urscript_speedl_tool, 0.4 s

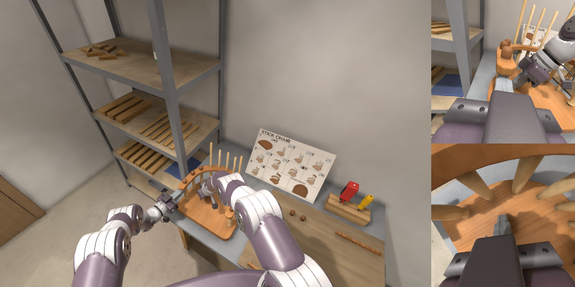R -71 938 590, -26 90 35, 79 0 61, 0. L -169 846 554, 62 8 78, 79 0 -62, 0. Base. Camera 1771, 0 68 73, 100 0 0

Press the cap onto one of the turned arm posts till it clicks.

speedl(in_tool([0.000, -0.001, 0.000, 0.00, 0.00, 0.00]), a=5) # right
rq_move(255) # right
speedl(in_tool([0.007, -0.001, 0.012, 0.00, 0.00, 0.00]), a=5) # left
rq_move(255) # left
set_base([0.000, 0.000, 0.000])
